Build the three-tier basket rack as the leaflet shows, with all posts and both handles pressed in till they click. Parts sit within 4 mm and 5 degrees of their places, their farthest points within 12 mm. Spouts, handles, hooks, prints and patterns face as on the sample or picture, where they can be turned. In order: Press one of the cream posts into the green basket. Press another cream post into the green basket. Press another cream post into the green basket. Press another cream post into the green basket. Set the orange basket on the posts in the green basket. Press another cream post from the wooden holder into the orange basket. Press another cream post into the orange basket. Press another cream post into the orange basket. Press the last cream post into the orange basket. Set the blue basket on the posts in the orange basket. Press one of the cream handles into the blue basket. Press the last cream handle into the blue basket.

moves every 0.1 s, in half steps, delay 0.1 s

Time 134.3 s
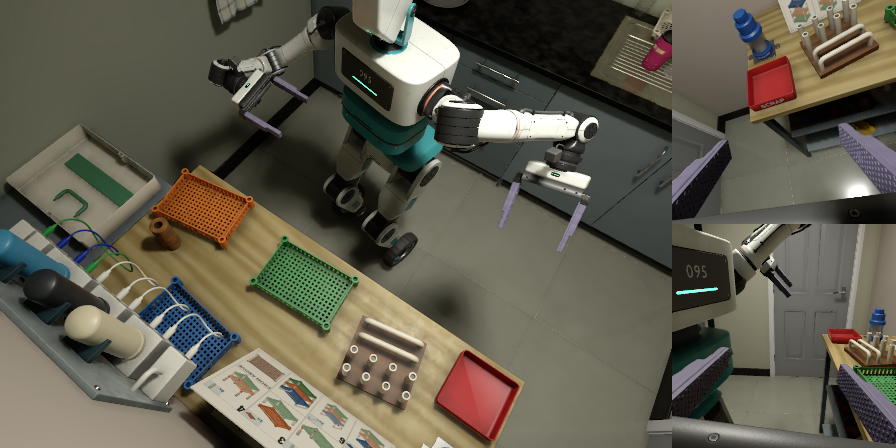C563 R474726455584512448446514417128e449756547 L621719355478573435423528558128e564653384

hold
B503500505
B509500518
B517501535
L500502498 B525501550
R500500496 L502502500 B530501560
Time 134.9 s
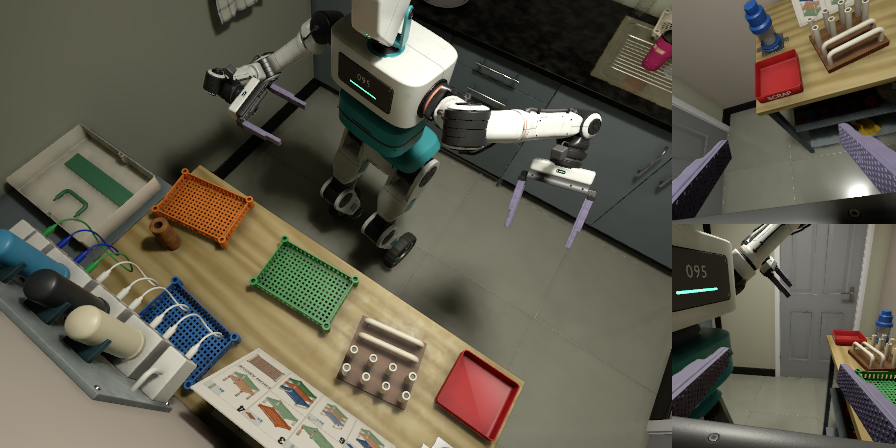C563 R474726446588512454453514413128e443756538 L628719357483573434419528552128e567653382

B532502564
L502500500 B532502564
R502500500 B529502558
L500500500 B523501547
B515501531
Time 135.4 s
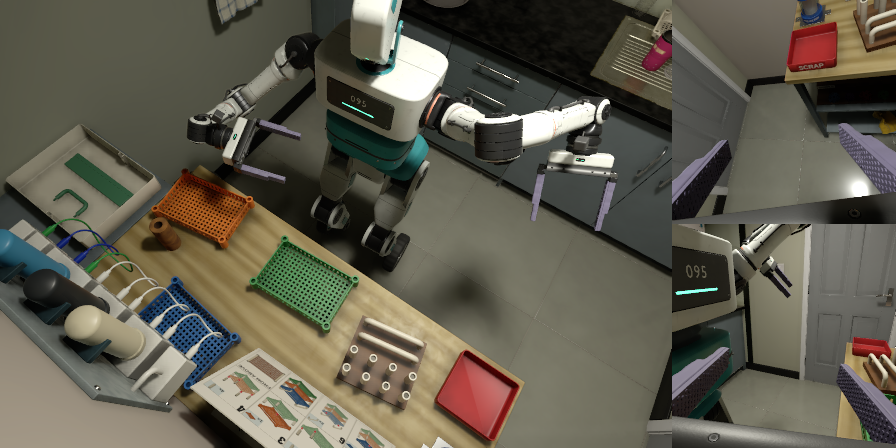C563 R476726415596512476474514404128e424756498 L646719365498573432409527532128e582653376

B506500514
L498500500
R498500504
hold
hold
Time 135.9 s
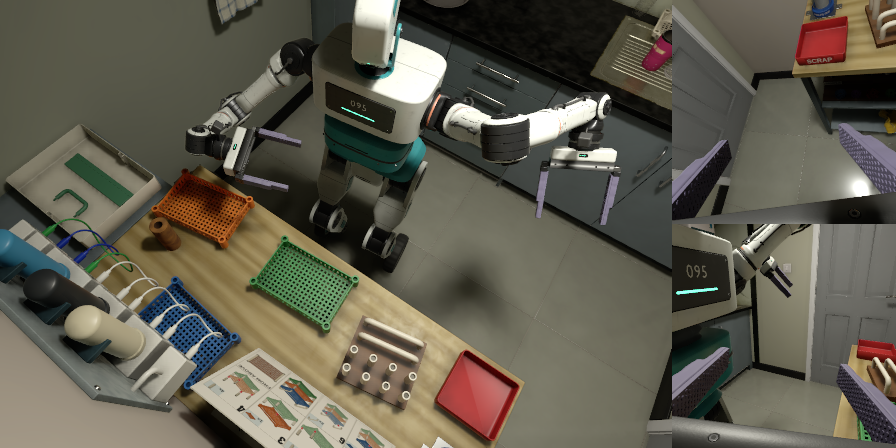C563 R477726411597512480478514403128e421756489 L649719367501573432408528528128e585653375

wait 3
L500500498
L502498496498498498500
L506496492496498498500
L506494490496498496500e494492506
L508494488494496496500e490490508
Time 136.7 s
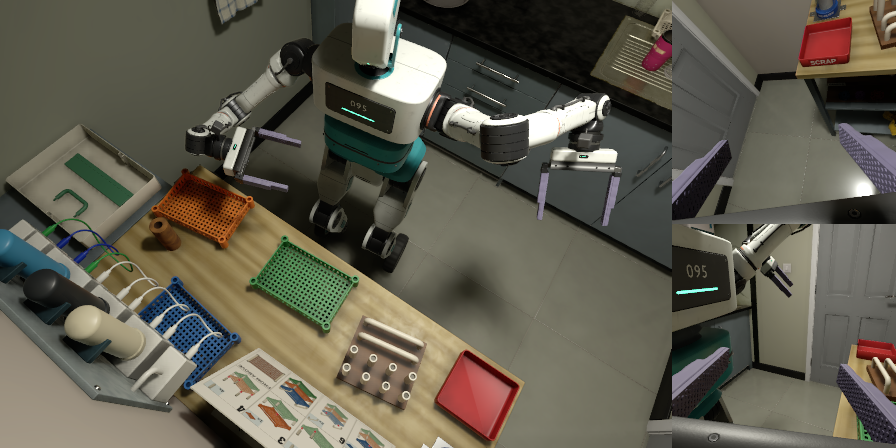C563 R477726411597512480478514404128e421756489 L650719366503572430408529526128e585653375

L510490484492494494500e488492508
L514488480492494494500e488490510
L514486478490492494500e484488512
L516482476488490492500e482488512
L518478476486488492500e480488514
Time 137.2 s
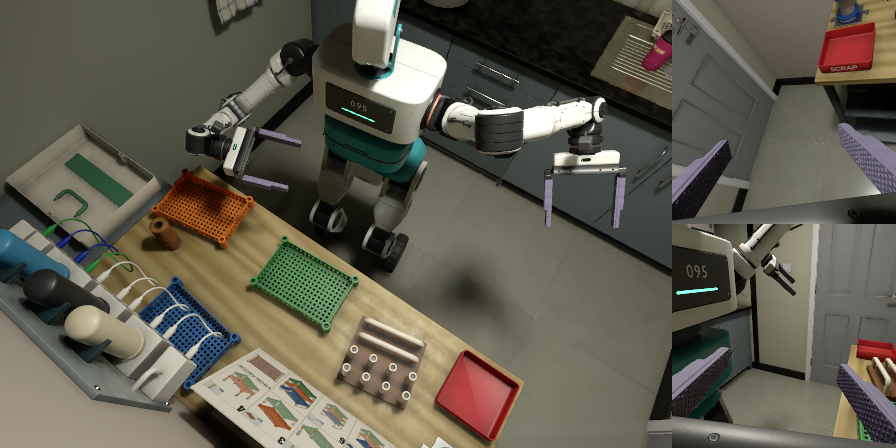C563 R477726411597512480478514403128e421756489 L653715361511566425409536518128e582650378

L518476474486488492500e480486516
L520474474484486492500e478484518
L524470474482484492500e478484518
L526466476482482492500e476484522
L528462480482480492500e472484524
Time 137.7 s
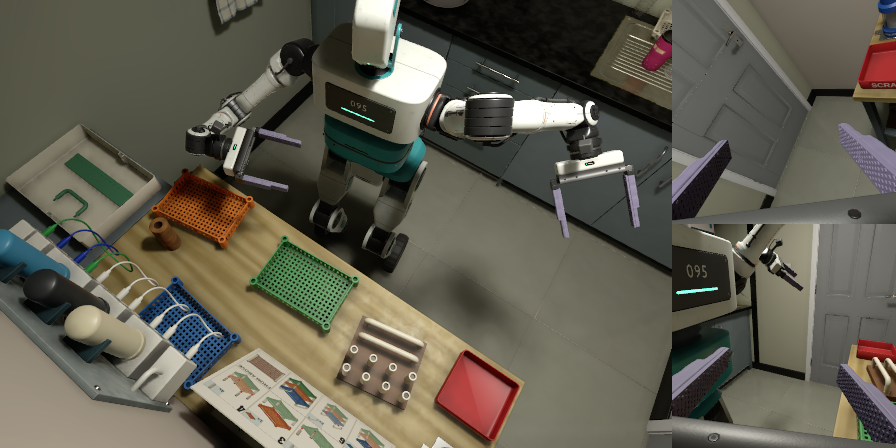C563 R477726411597512480478514403128e421756489 L659708354526552419410545499128e576646382

L528460484480476492500e472486524
L532458488480474492500e474486524
L538458492480474494500e476486526
L542458498480472494500e480488526
L544460506482470494500e478490522
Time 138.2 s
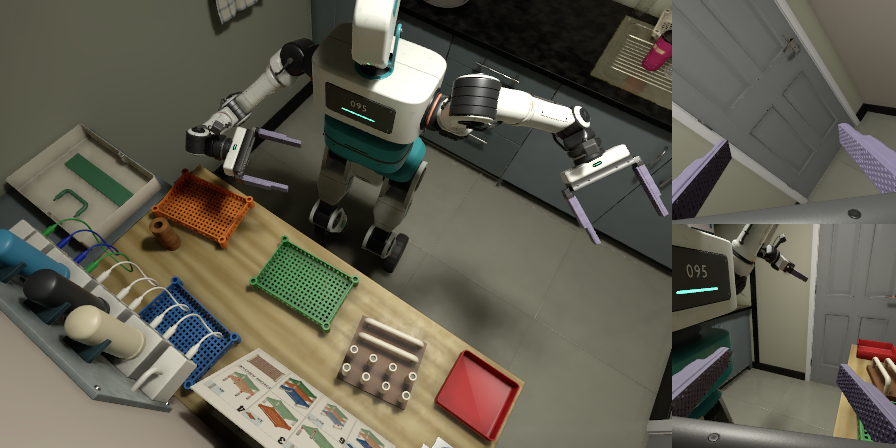C563 R477726411597512480478514403128e421756489 L668697350549534420417547470128e569642389

L546462512484468496500e480490520
L550466516486466498500e484492516
L550472522488464498500e486494512
L550478526490464498500e490496510
L550484530494464500500e494498506
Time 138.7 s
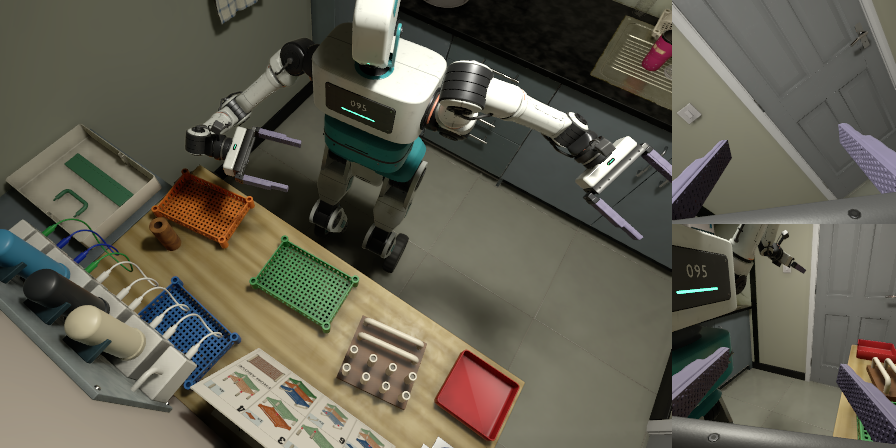C563 R477726411597512480478514403128e421756489 L682688355573522436434544439128e565639395

L548492532496464504500e498500502
L544502532496464508500e502500500
L538510532498464510500e502502496
L528522530500464514500e502504494
L518534526502466518500e504504490
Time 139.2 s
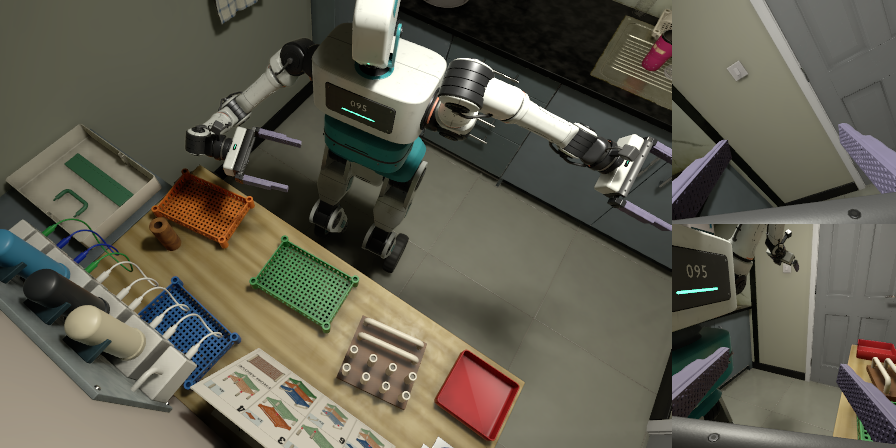C563 R477726411597512480478514404128e421756489 L694688363589526463456538419128e565639395

L508544522504470522500e506506488
L496556514508472526500
L484568508514476530500
L474580504524482532500e510516474
L468588506538488534500e508528458
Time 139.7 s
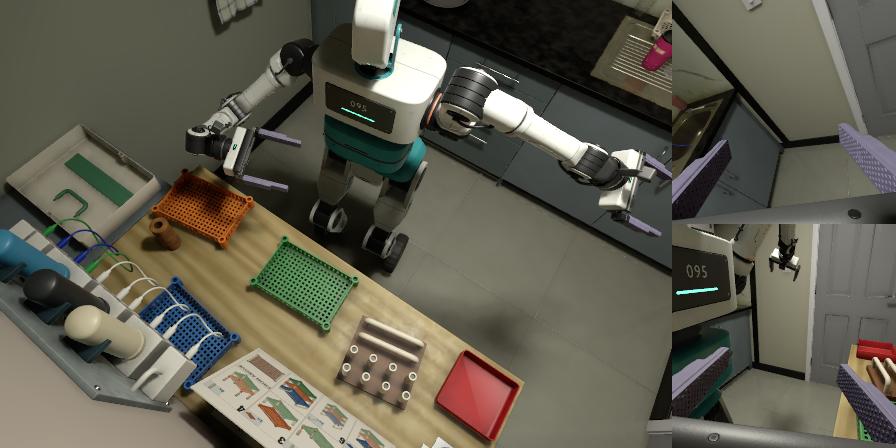C563 R477726411597512480478514404128e421756489 L693703367587549491470536412128e567641392

L464594514558496532500e510544442
L472590534580502528500e512562430
L488572558594506522500e516578424
L504546574598506518500e518586426
L512520580600506516500e520592434
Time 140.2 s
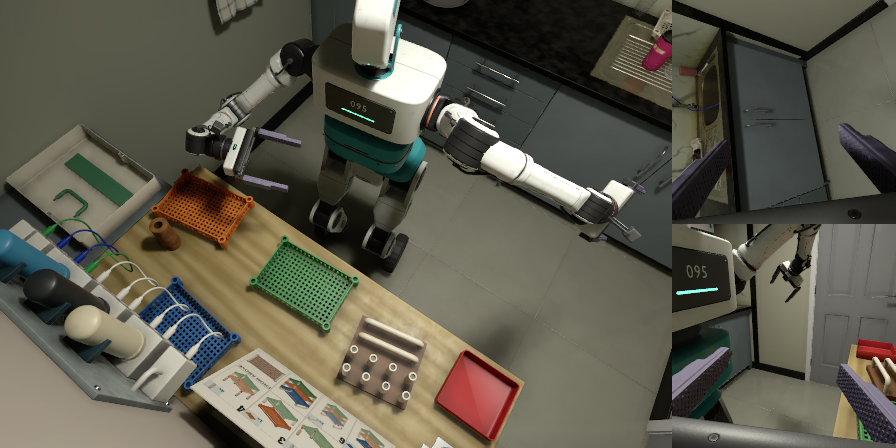C563 R477726411597512480478514404128e421756489 L687725377572561533457577453128e570656375

L516498582600502514500e524596442
L518478580600496514500e528602450
L518458574598490514500e534604458
L514444564596484512500e538606468
L510430552596478510500e542606478
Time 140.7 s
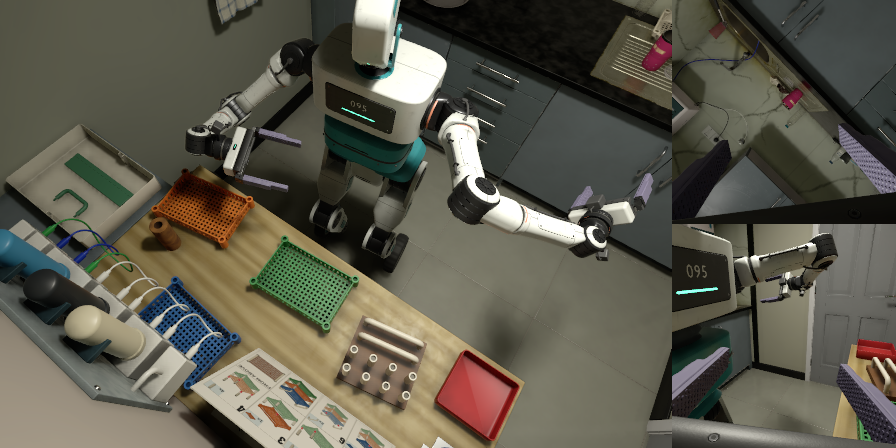C563 R477726411597512480478514404128e421756489 L691720398563516576444577531128e577683360

L506420538594472508500e548608486
Re500498500 L502414522590468504500
L496412506588462502500
L488410488586458496500
L480414474580456490500
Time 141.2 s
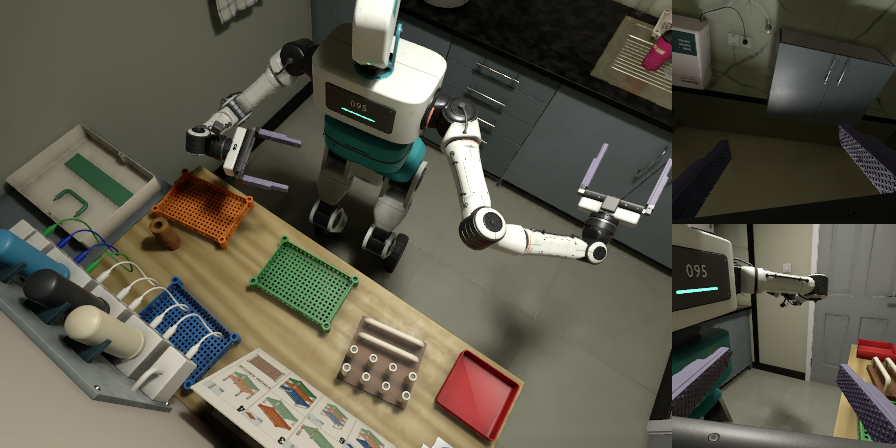C563 R477726411597512480478514404128e421756489 L691697405539447576424529559128e591712357

L476422462574454484500
L472430452568456476500
L466440448558462470500e564568544
L460446450548474464500e556562546
L456450454540490460500e550556548
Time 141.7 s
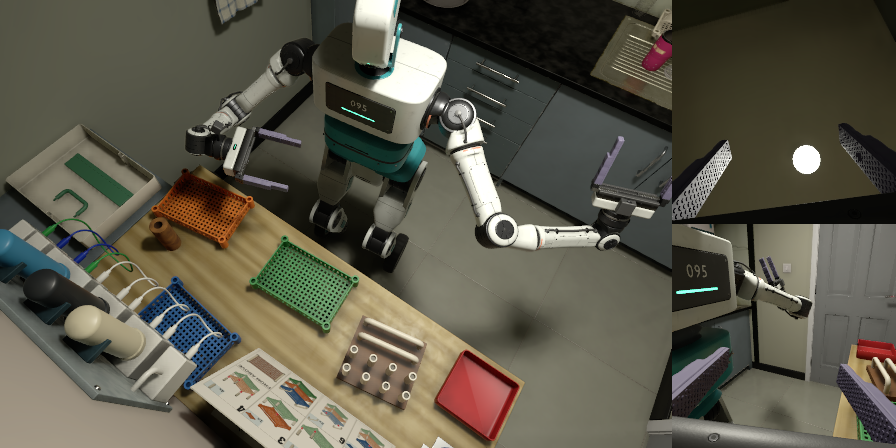C563 R477726411597512480478514404128e421756489 L683677393498406535408515536128e608733366

L452452460532508458500e542552550
L448452466528526460500e536548550
L444452466526542466500e528546550
L442456462526556470500e524546552
L442464456530566476500e522544554
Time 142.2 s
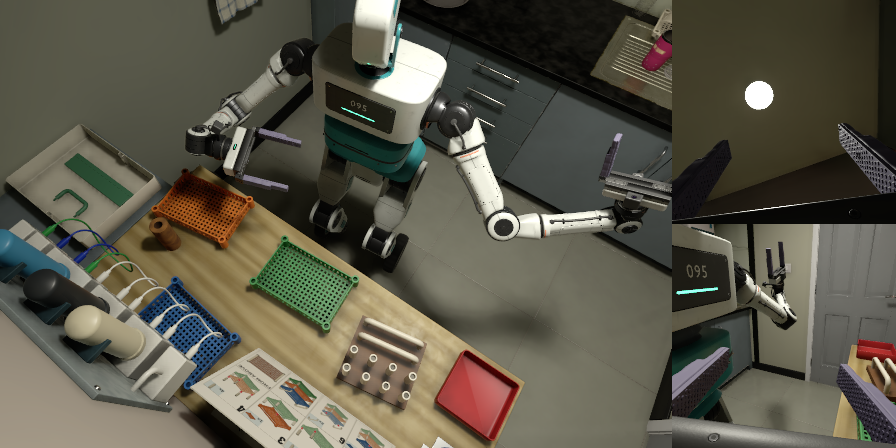C563 R477726411597512480478514403128e421756489 L669664382466407513428534561128e619747380

L444474450534570480500e522540558
L446484442536574486500e524534560
L448496432542574490500e524530564
L448510422548574494500e526526566
L440524406554578498500e526522566
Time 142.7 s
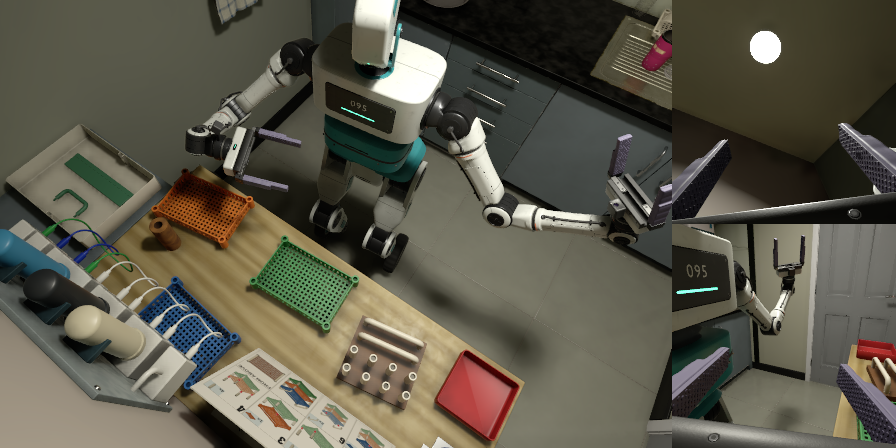C563 R477726411597512480478514403128e421756489 L654659366459409507492511599128e626757396

L420540386562578498500e524514560
L388556376564570492500e518506544
L356564382558560482500e510502520
L326568395548548472500e502498496
L304568415538538460500e496494478
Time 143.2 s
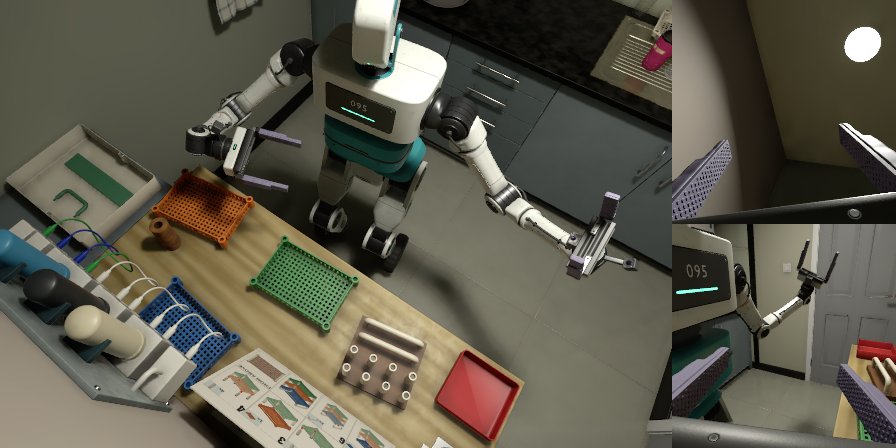C563 R477726411597512480478514403128e421756489 L624673334450415486552457574128e631760408

L294570437528530448500e492488466
L296574455520524442500e488484458
L308576469514520440500e488482456
L328580481510516440500e490480456
L348584487506510442500e490478458
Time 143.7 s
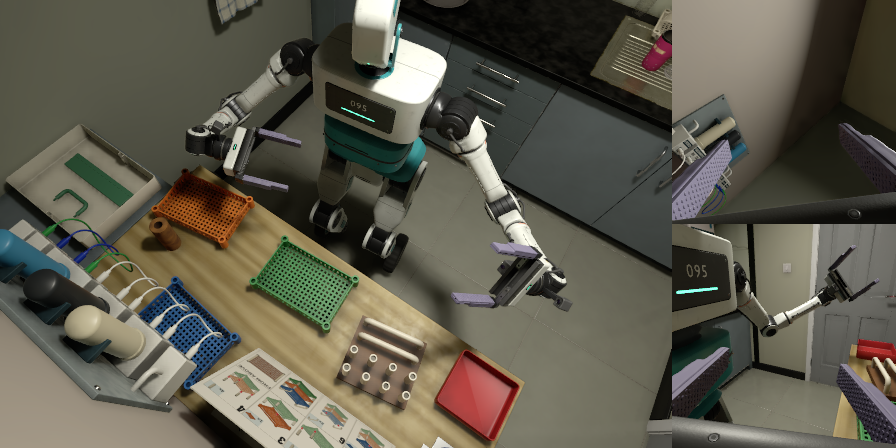C563 R477726411597512480478514404128e421756489 L569694320413452487538420546128e628757399

L368588492502508442500e490476460
L388590492500504442500e492474460
L406590492496502444500e492474464
L424586490494500446500e492472466
L440584486492496448500e492472468
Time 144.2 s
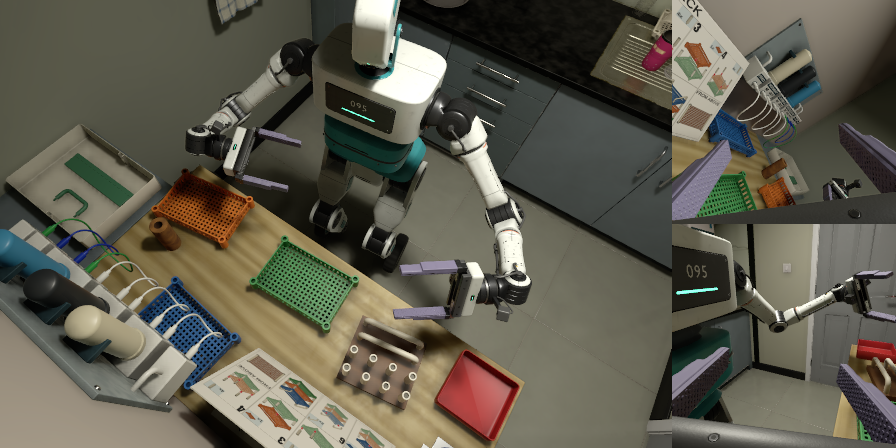C563 R477726411597512480478514403128e421756489 L536719319400502493496410542128e625751388

L456580482490494450500e494474470
L470574478488492452500e496474472
L480568476488492456500e496474476
L490560474488490460500e496474478
L498554472486490462500
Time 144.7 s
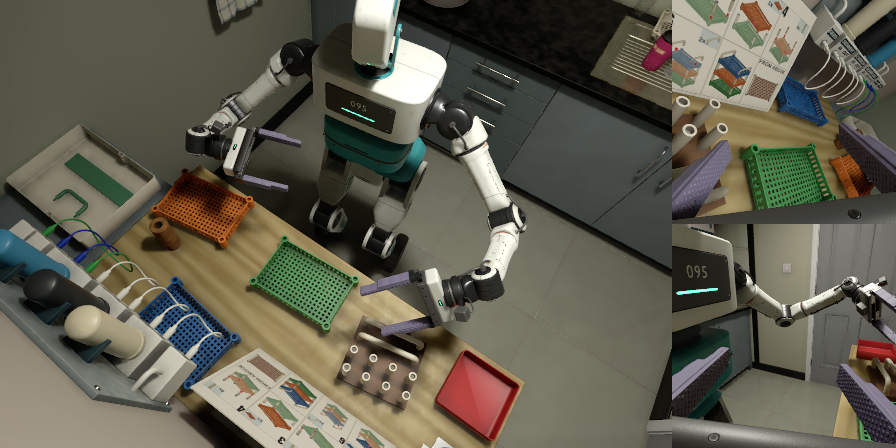C563 R477726411597512480478514403128e421756489 L526740314411544486455424548128e623745381

L504548470484490464500
L510542468484490466500
L514534468484488468500
L516528468484488472500e500476486
L518522468484490474500e502476488
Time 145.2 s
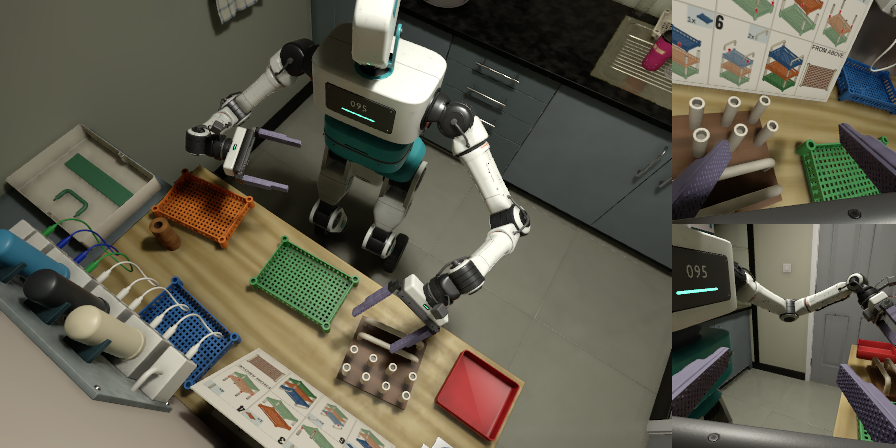C563 R477726411597512480478514403128e421756489 L528752305432567470429451551128e621739376

L520516468484490476500e500480490
L520512470484490478500e500484492
L522508470484492480500e500484492
L520504472486492482500e500486492
L520502474486492484500e500486494
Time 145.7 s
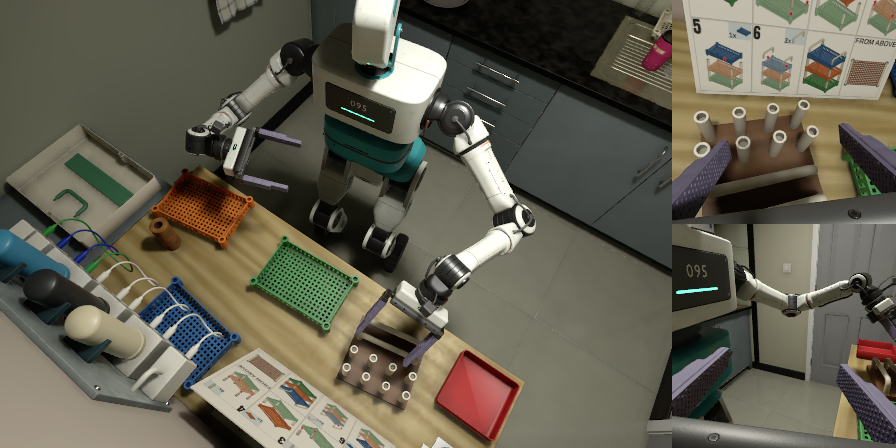C563 R477726411597512480478514404128e421756489 L534756296451574454417475550128e621733373

L518500476486492486500e502488496
L518496478488494488500e502488496
L516496482490494490500e500490496
L514496482490494490500e500492496
L510496486490496492500e500492496
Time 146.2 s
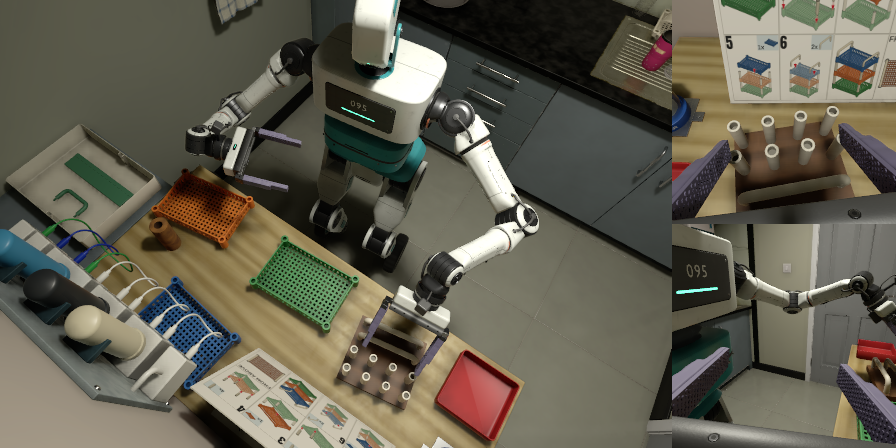C563 R477726411597512480478514403128e421756489 L539755291463573442411491546128e622730371

L510494488492498494500e500494498
L508496490494498494500e500494498
L506498492496498496500
L504498496496498498500
L504498498
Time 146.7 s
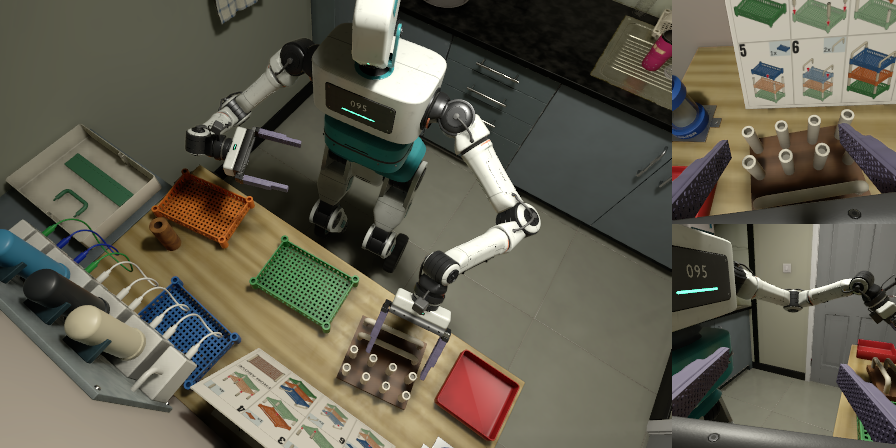C563 R477726411597512480478514404128e421756489 L541754288469571437410499544128e622728371

hold
hold
hold
R500500502504510508500 L498508500500500498460
R502496502508520516500 L498516500500500498460
R502486504508524520500 L498512500500500500460
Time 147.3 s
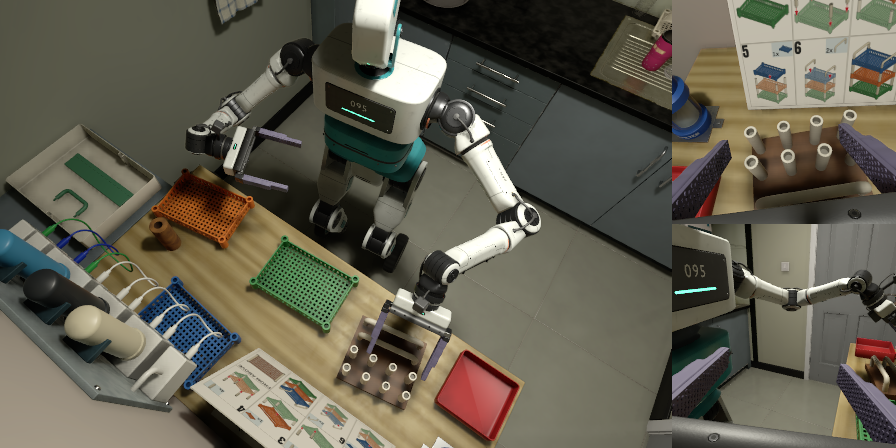C563 R477726411596515477475515404128e420755490 L541755287469571436410500544128e622729371

R502476506510524520500 L500506500
R502464508510524520500 L500502500500500500460
R502452512510524520500 L500500500500500500460
R504432518510524520500 L500500500500500500471
R508418520510526520500
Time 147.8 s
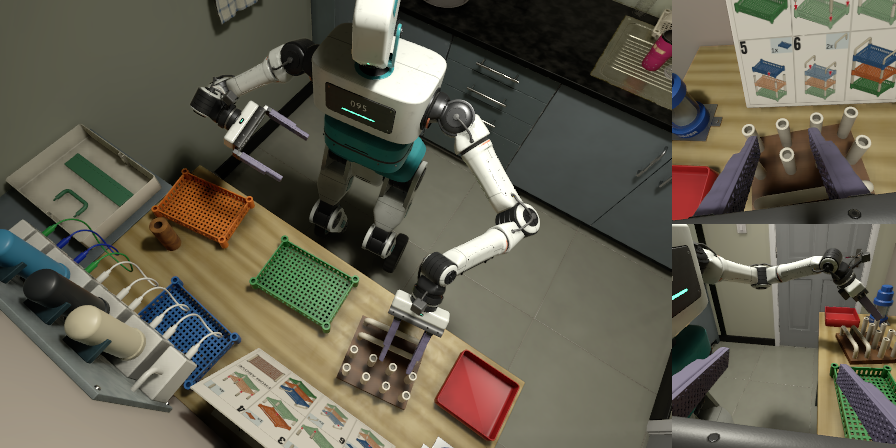C563 R477718413583536458450516415128e411743498 L541757287469571436410500544048e622729371

R510420520508524518500e464414474
R510428520508522516500e474422460
R508434516508522516500
R508442514508522518500
R508450512508522518500
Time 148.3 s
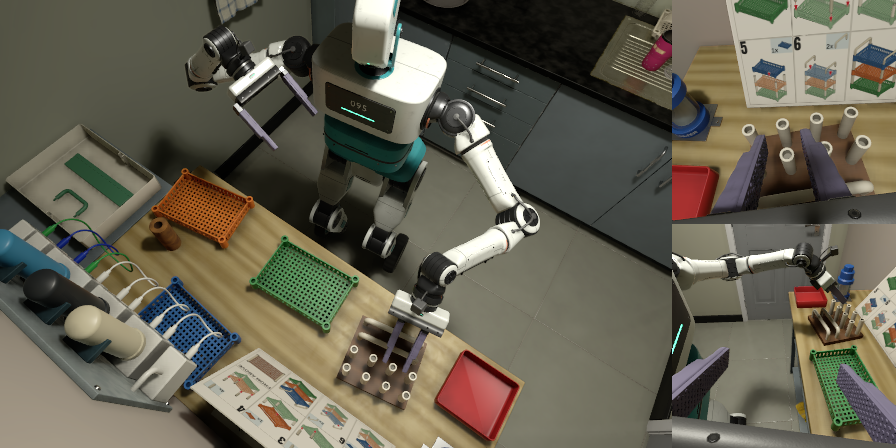C563 R480697419563554445429511430128e402718490 L541757287469571436410500543040e622729371

R506458510510522518500
R502470508510524518500
R498480506508524520500
R496488504504518516500
R498496502502508506500
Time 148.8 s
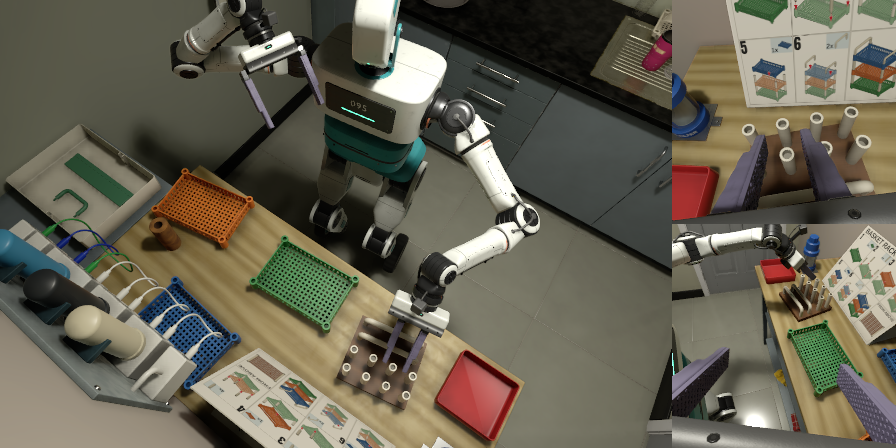C563 R480688421538569439414502449128e403693477 L541757287469571436410500543040e622729371

R498500500
R498500500500500500500
hold
hold
hold
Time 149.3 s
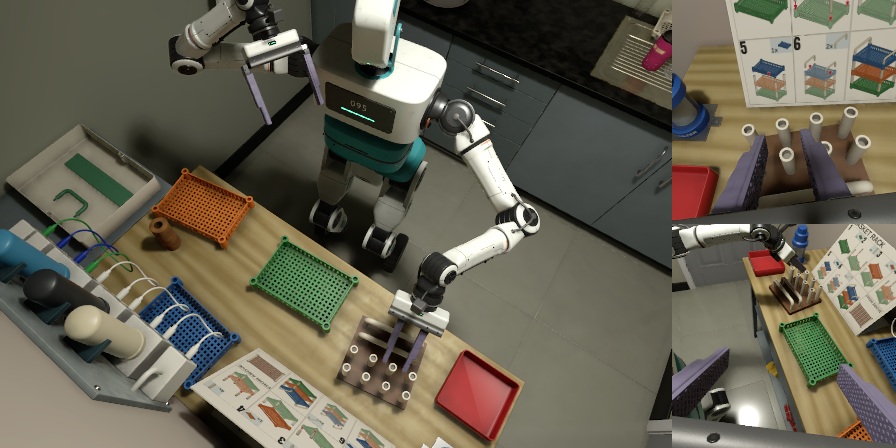C563 R480687422534571438412500452128e403690476 L541757287469571436410500544040e622729371

L498514498
L498530496
L498548492
L496556490
L494558488
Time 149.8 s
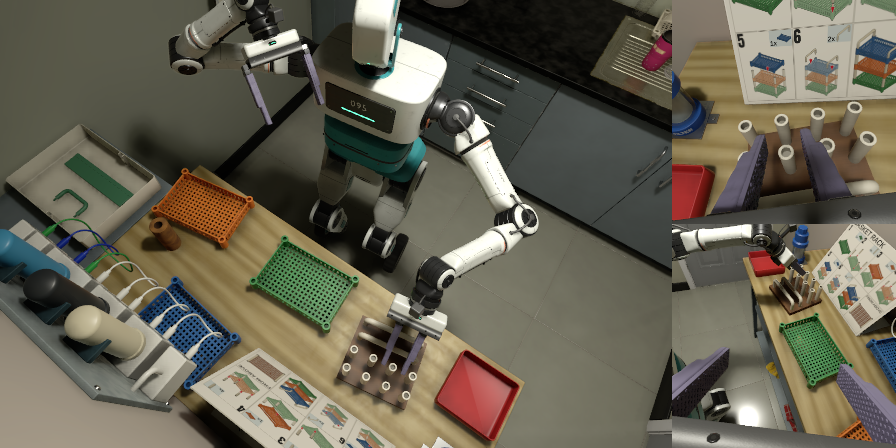C563 R480687422534571438412500452128e403690476 L541763286469571436410500544040e621731372

L494554486
L494548488
L494538492
L496526494
L498514494
